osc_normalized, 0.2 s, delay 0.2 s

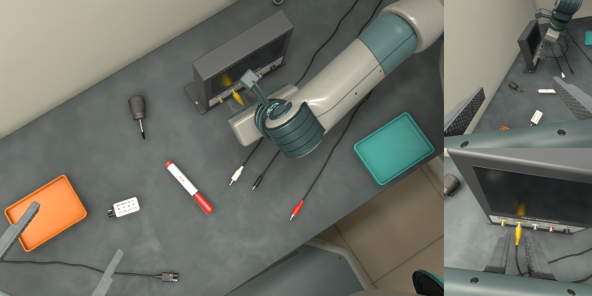R 540 -93 920, 51 2 -86, 4 -100 0, 26. L 429 261 1133, 54 -69 -48, -84 -51 -21, 128. Camera 306 84 1865, 18 -10 -98, -49 -87 0

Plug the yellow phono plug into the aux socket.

[0.004, 0.000, -0.006, 0.000, 0.000, 0.000, 0.59, 0.000, 0.000, 0.000, 0.000, 0.000, 0.000, -1.00]
